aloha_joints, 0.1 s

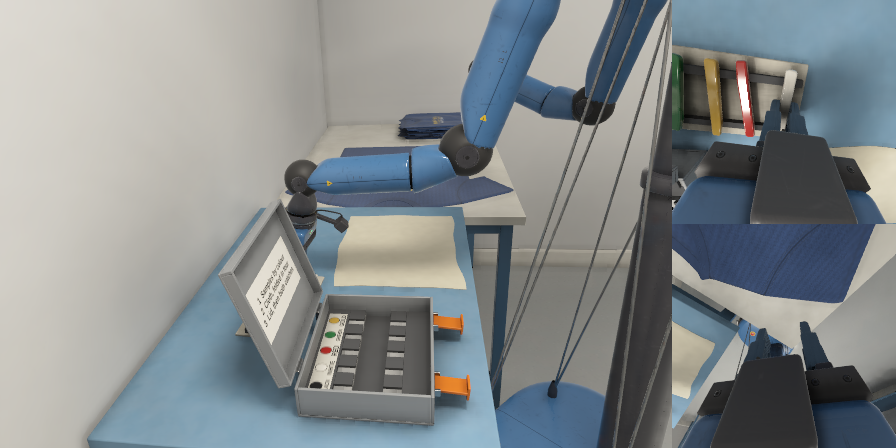R joints -2 8 100 0 -108 2, 480 -201 132, 0 0 -100, 0 -100 0, 45. L joints 41 12 76 1 -78 -6, 430 516 25, 14 10 -99, 57 -82 0, 13. Torso joints 821. Base. Camera -414 1058 579, 72 -56 -41, -64 -77 -7
[0.717, 0.201, 1.325, 0.017, -1.359, -0.112, 0.14, -0.038, 0.140, 1.751, 0.000, -1.892, 0.037, 0.48, 0.821, 0.000, 0.000, 0.000]

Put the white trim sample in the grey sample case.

[0.717, 0.201, 1.332, 0.017, -1.365, -0.112, 0.08, -0.038, 0.140, 1.751, 0.000, -1.892, 0.037, 0.48, 0.821, 0.000, 0.000, 0.000]
